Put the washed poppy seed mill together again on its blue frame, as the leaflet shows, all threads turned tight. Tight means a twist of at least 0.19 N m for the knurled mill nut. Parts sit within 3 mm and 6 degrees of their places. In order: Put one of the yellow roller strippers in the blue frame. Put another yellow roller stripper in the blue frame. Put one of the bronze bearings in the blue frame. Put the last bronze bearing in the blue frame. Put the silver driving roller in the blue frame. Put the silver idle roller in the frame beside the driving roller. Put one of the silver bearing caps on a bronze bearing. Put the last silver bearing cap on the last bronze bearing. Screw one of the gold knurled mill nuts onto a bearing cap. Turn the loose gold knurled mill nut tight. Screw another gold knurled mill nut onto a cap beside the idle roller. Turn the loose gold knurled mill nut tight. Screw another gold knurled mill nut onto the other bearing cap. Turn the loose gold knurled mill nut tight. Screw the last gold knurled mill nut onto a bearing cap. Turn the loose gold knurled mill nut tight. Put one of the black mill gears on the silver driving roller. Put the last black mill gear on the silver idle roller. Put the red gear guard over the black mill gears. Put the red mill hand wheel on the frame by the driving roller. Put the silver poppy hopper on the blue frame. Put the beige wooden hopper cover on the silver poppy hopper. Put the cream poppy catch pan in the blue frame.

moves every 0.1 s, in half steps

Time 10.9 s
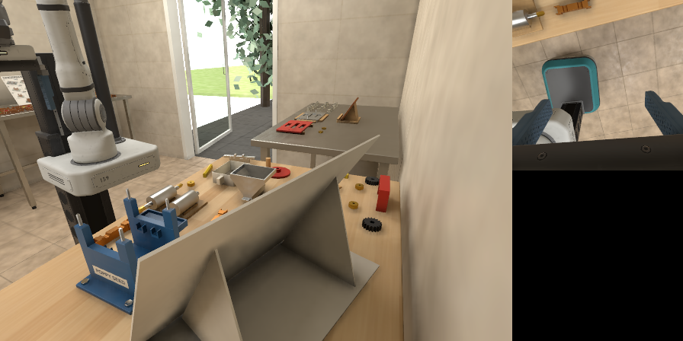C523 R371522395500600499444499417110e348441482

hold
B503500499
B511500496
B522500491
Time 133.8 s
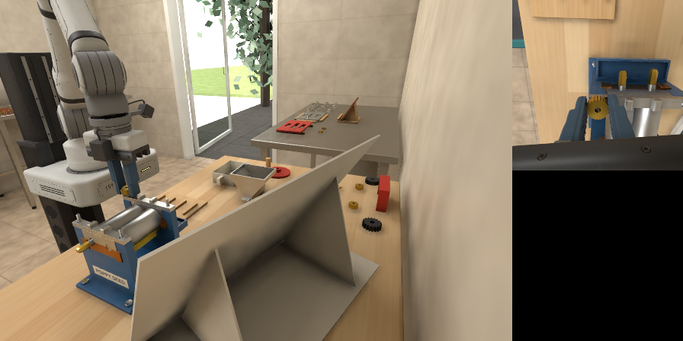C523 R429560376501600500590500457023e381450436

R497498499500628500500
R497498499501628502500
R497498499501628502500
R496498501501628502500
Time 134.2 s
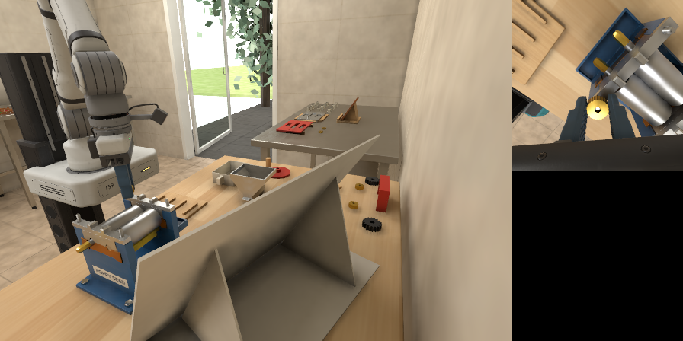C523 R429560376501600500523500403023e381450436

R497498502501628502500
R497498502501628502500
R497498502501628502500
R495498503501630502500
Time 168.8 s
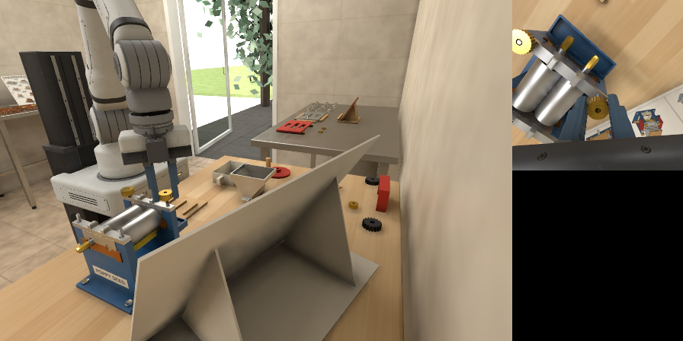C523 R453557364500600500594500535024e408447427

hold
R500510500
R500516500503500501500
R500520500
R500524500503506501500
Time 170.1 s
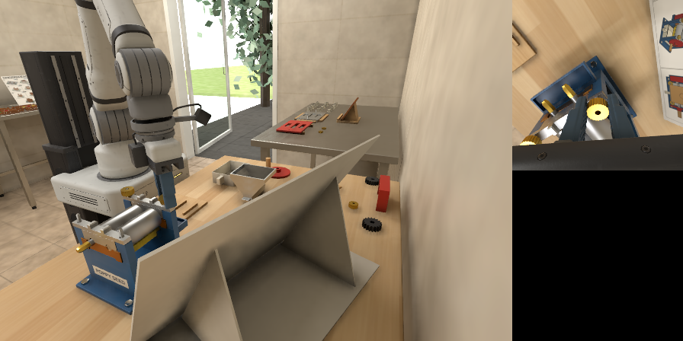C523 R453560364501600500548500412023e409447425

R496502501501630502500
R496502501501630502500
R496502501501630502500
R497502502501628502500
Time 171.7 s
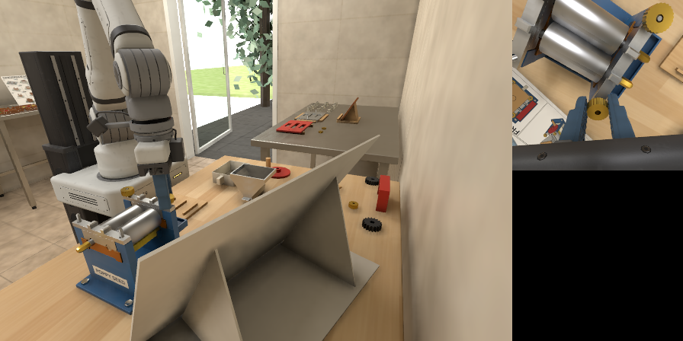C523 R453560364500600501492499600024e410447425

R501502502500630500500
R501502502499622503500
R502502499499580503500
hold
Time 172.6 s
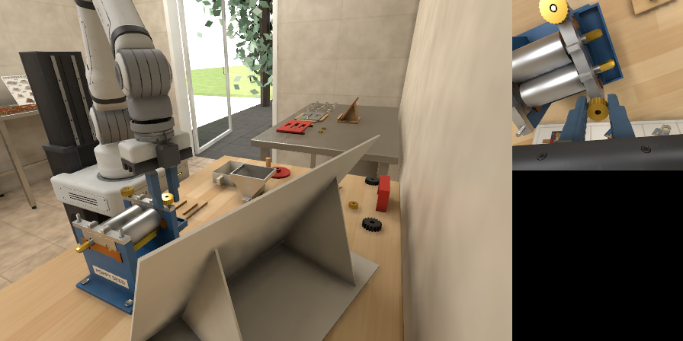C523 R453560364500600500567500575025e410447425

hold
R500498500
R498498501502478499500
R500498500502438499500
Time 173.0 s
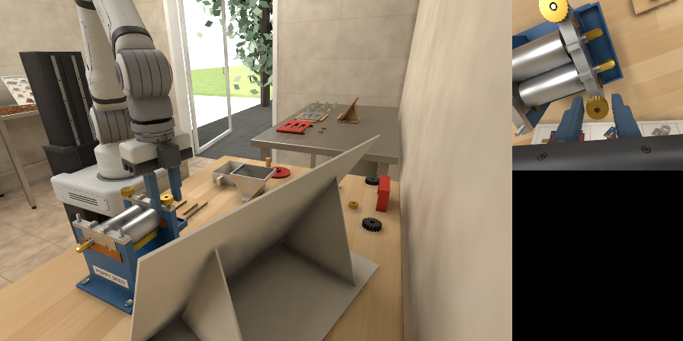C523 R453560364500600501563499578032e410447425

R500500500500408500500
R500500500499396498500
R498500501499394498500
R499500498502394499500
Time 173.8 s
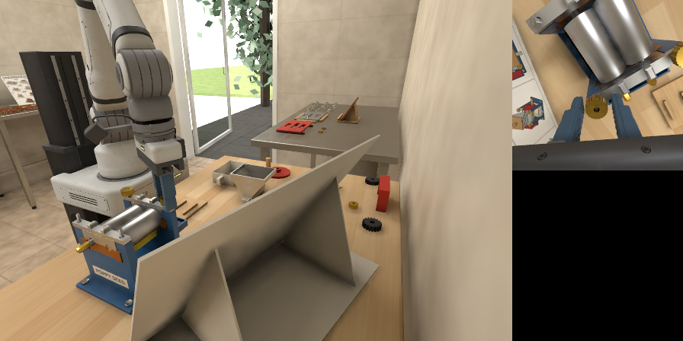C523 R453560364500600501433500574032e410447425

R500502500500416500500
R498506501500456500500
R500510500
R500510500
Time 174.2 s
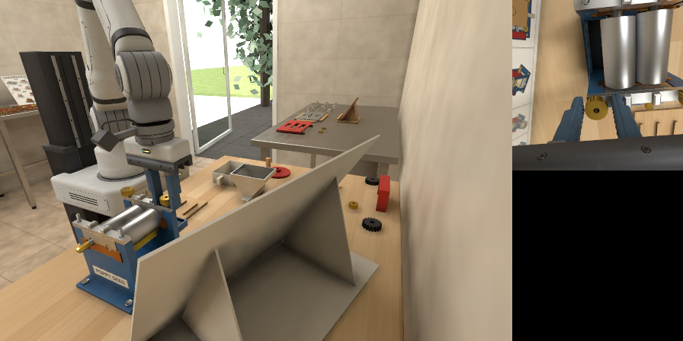C523 R453561364500600501410500544033e410448424

R500508500
R500508500500500500500
hold
hold
R500500500
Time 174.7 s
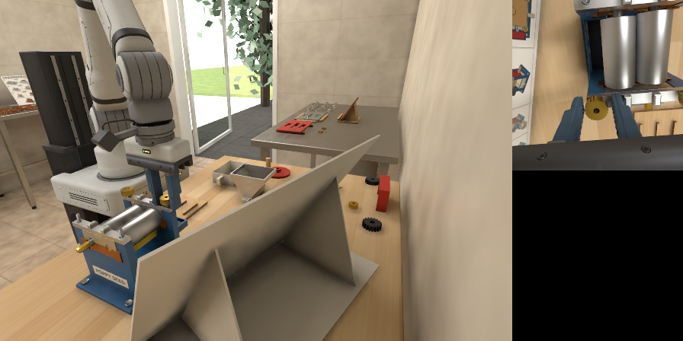C523 R453561364500600501410500543032e410448424

R500494500
R500492500
R500494500500492500500
R500498500500452500500
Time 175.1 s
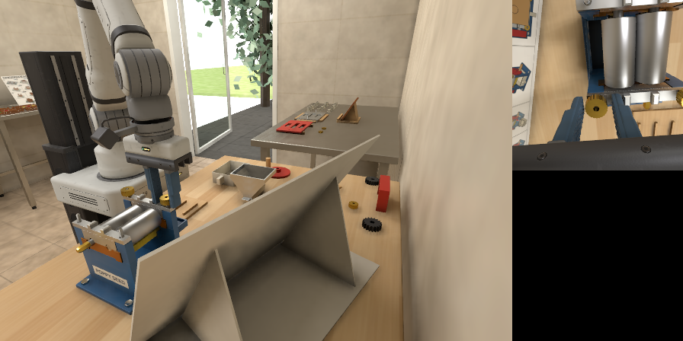C523 R453560364500600501408500539032e410447425

R500500500499406498500
R500498500501380497500
R500498500501374497500
R500500500500374500500
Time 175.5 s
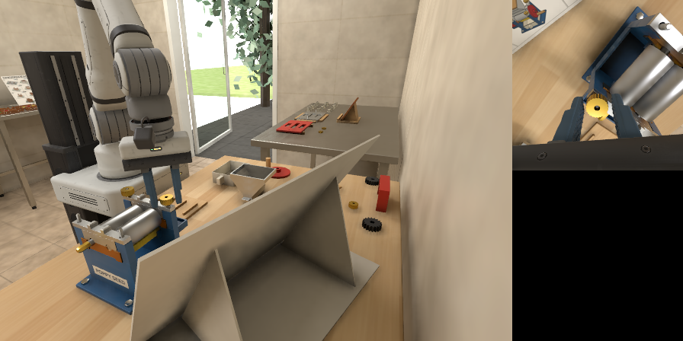C523 R453560364501600501409501459032e409447425

R500502500499374498500
R500500500499374498500
R500500500500372500500
R500500500500372500500
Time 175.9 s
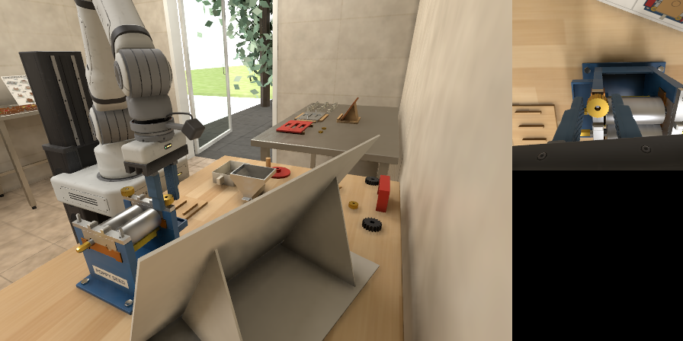C523 R453560364500600500474500403032e410447425

R500500500502374499500
R500500500501374497500
R500500500499374498500
R500498500499374498500
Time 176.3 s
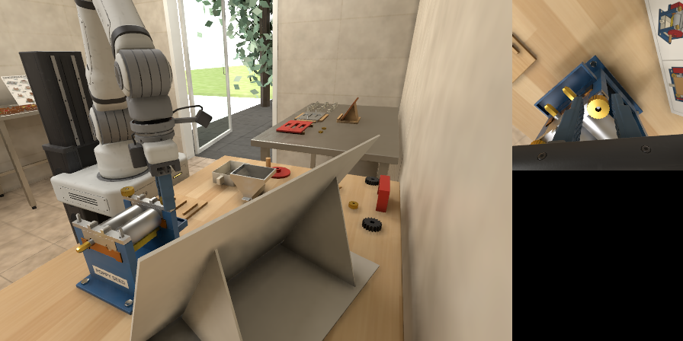C523 R453560364500600500558500418032e410447425

R500498500499374498500
R500500500501374497500
R498500501502374499500
R500500500500374500500
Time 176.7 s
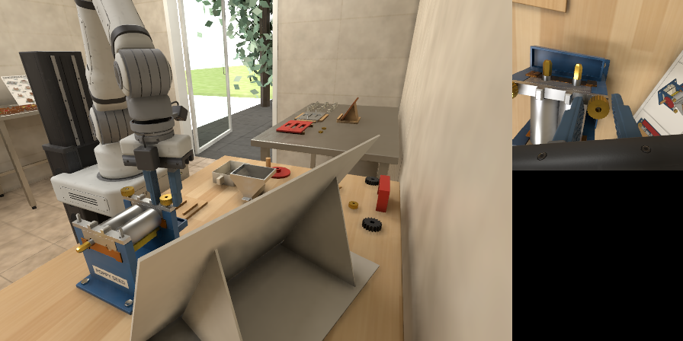C523 R453560365500600501600500493032e410447425

R500500500499380498468
R500500500499422498500
R499500498500468500500
hold
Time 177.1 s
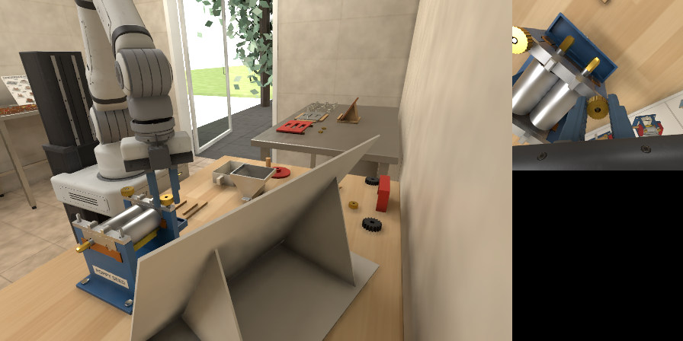C523 R453560365500600501592500538024e410447425

R500500500500508500500
R500500500500550500500
R500500500500596500500
R499500498500624500500
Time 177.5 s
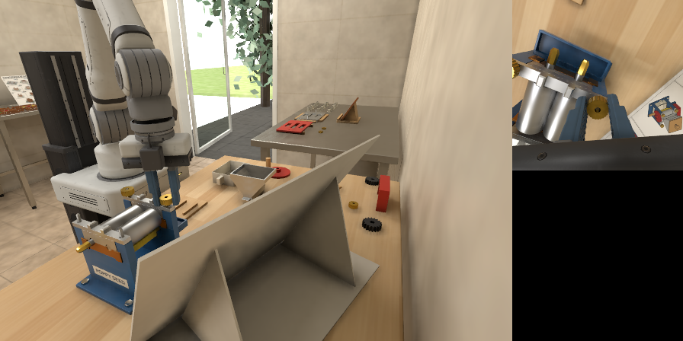C523 R453560365501600501600499496023e410447425

R499500498499628503500
R497500499499628503500
R497500499501628502500
R497500499501628502500
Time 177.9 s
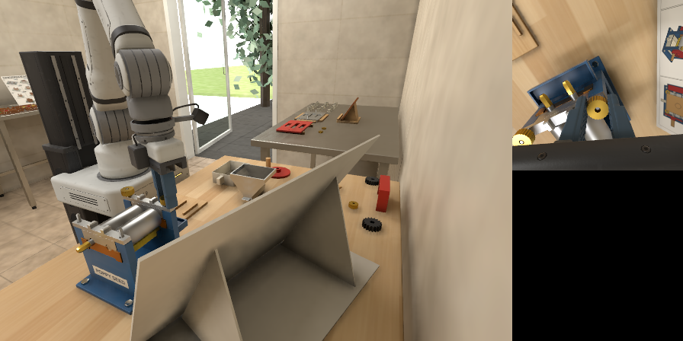C523 R453560364501600501559500419023e409447425

R497500499502628503500
R496500501501628504500
R496498501501628504500
R497498502501628502500
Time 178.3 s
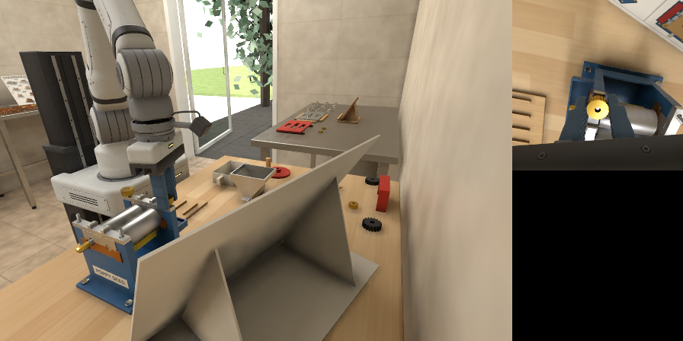C523 R453560364500600500474500403023e410447425

R497498502501630502500
R497498502501630502500
R497498502501628502500
R497498502501628502500
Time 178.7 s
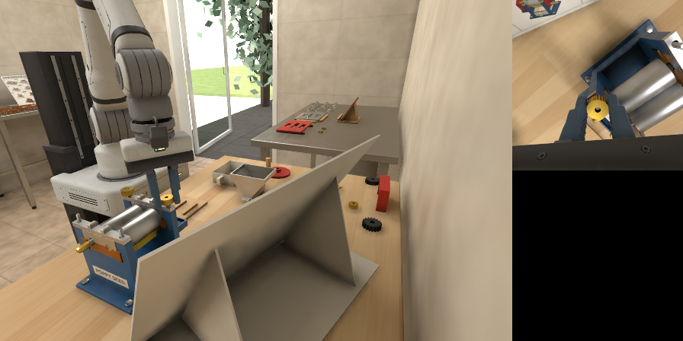C523 R453560364501600500408500461023e410447425

R498498504501628502500
R498498504501628502500
R498498504501628502500
R498498504501628502500
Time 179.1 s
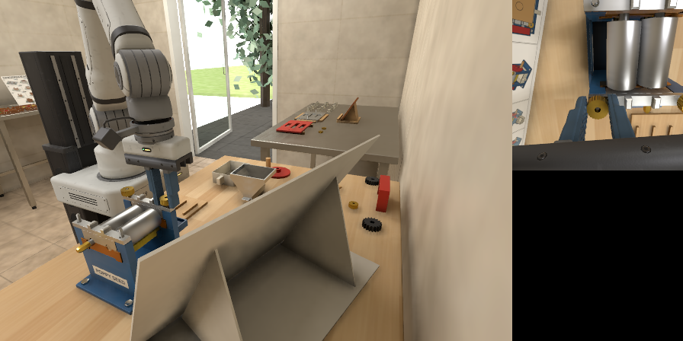C523 R453560364500600500412500547023e410447425

R499498503501628502500
R499498503501628502500
R499498503501628502500
R499498503501630502500
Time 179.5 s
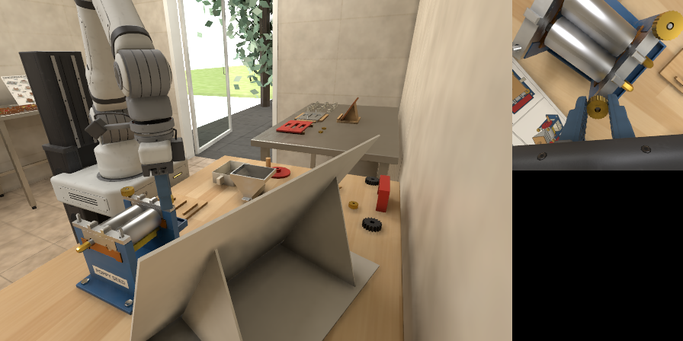C523 R453560364500600500482500598023e409447425

R501498502501630502500
R501498502501628502500
R501498502501620502500
R500498500501578502500
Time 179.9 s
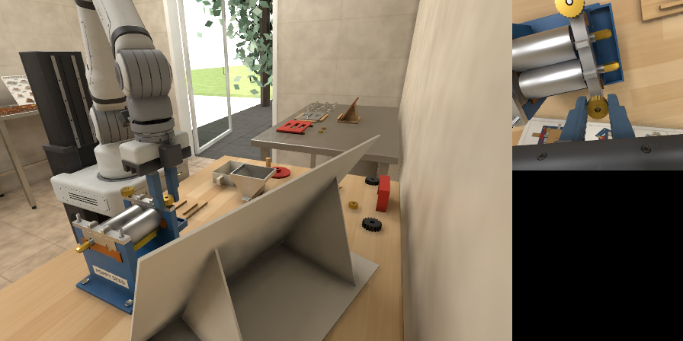C523 R453560364500600500562500578023e410447425

R500498500500532500500
R500498500500506500500
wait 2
R500498500500500500510
R500498500500500500509
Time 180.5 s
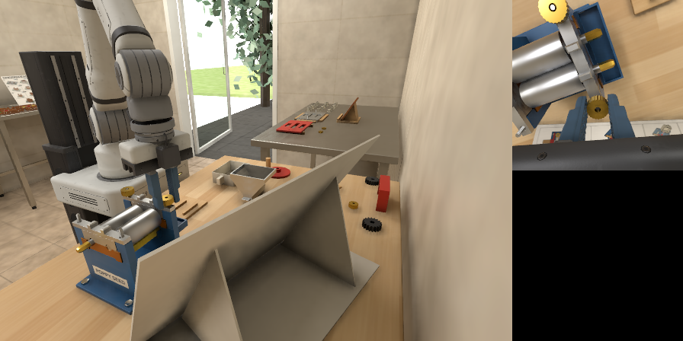C523 R453560364500600500567500574023e410447425

hold
hold
hold
hold
R500500500502472499500
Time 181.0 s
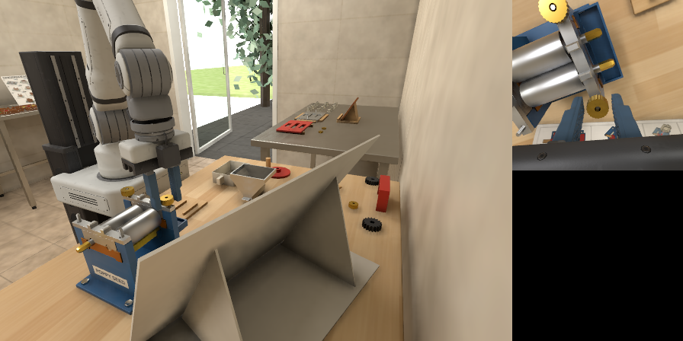C523 R453560364500600500567500574032e410447425

R500500500502426499500
R500500500499388498500
R500500500499374498500
R498498501499372498500
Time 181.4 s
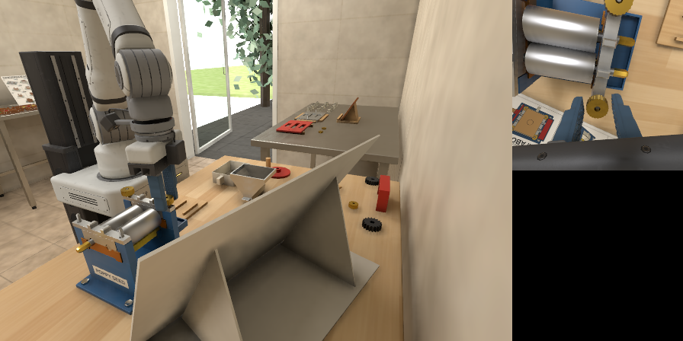C523 R453560364500600500507500600032e410447425

R500500500502372499500
R500500500502372499500
R500500500502372499500
R500498500499372498500
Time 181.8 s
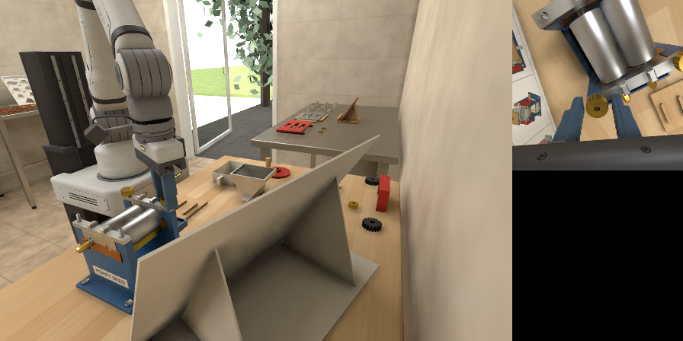C523 R453560364500600501427499568032e410447425

R500498500499372498500
R500500500501370497500
R500500500502372499500
R500500500500372500500
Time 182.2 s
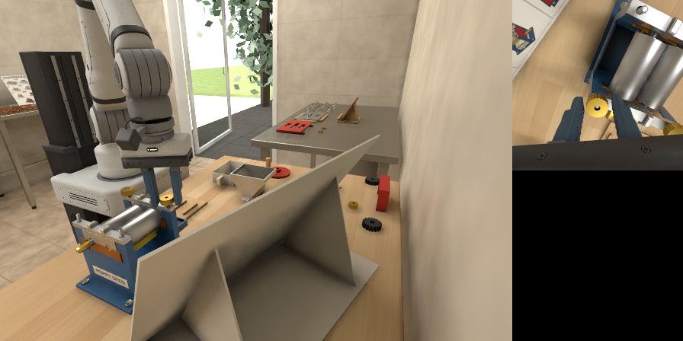C523 R453560364500600501401501485032e410447425

R500500500499372498500
R500500500501372497500
R497500499501372497500
R498500501500372500500
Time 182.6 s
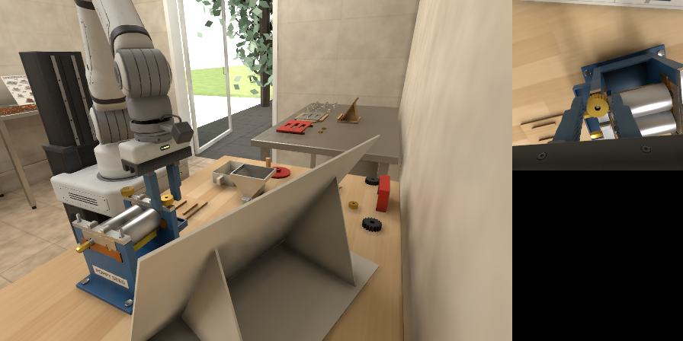C523 R453560364501600501450501413032e409447425

R500500500499372498500
R500500500499370498500
R500500500499372498500
R500498500500372500500
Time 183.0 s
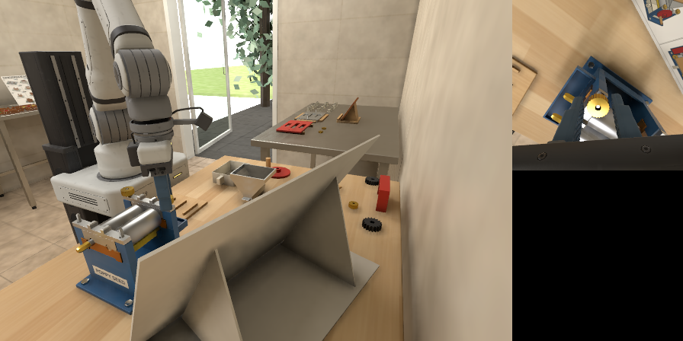C523 R453560364500600500537500407032e409447425

R500498500500372500500
R500500500501372497500
R500500500501372497500
R500500500499372498500
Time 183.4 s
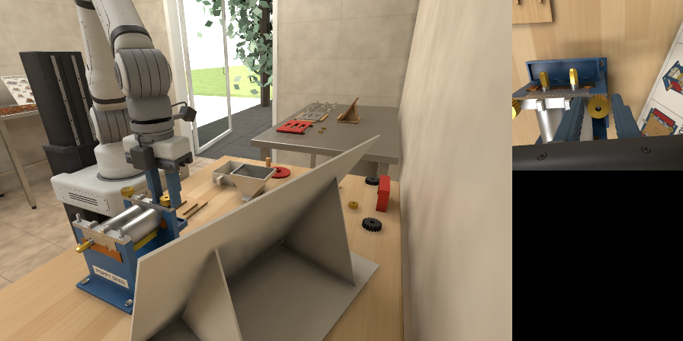C523 R453560364500600501596500470032e410447425

R500500500499370498500
R500500500500398500468
R500500500500446500500
R500500500
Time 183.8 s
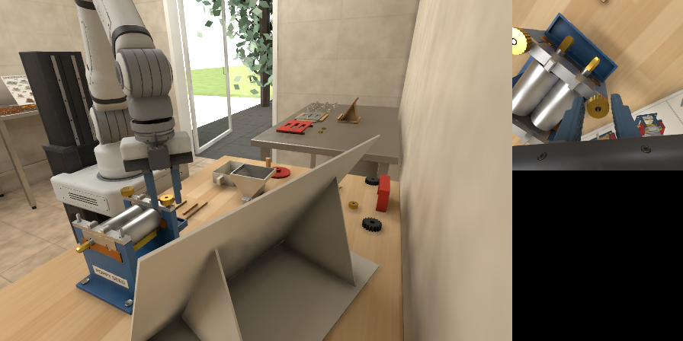C523 R453560364500600500593500538026e410447425

hold
hold
hold
R498498501500528500500
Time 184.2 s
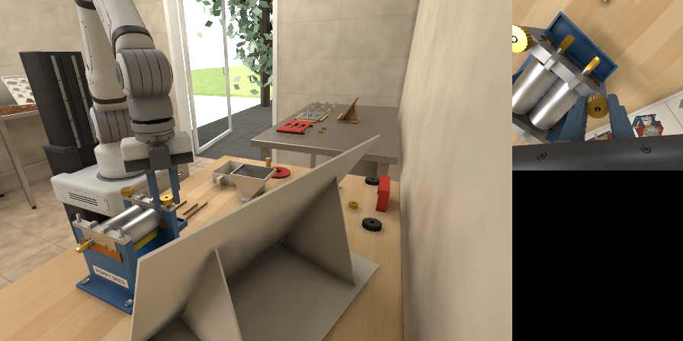C523 R453560364500600500593500537024e410447425

R498498501500574500500
R498498501500612500500
R498498501501626502500
R498498501501628502500
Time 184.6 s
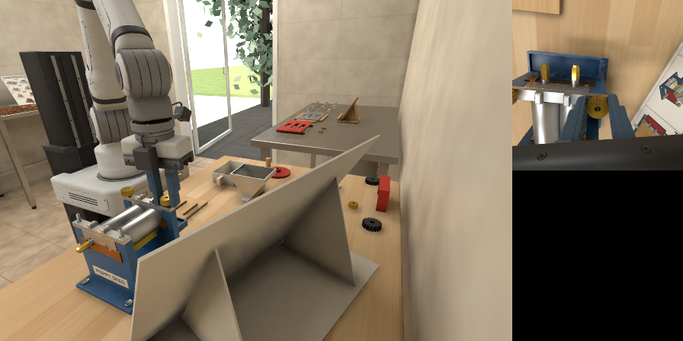C523 R453560364500600501593500463024e410447425

R498498501501630502500
R498498501499630503500
R498498501499628503500
R498498501501628502500
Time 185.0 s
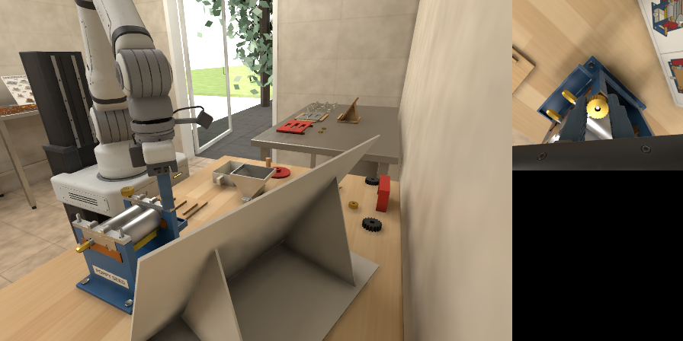C523 R453560364500600500529500404024e409447425

R498498501501628502500
R498498501501628502500
R498498501501628502500
R498498501501628502500
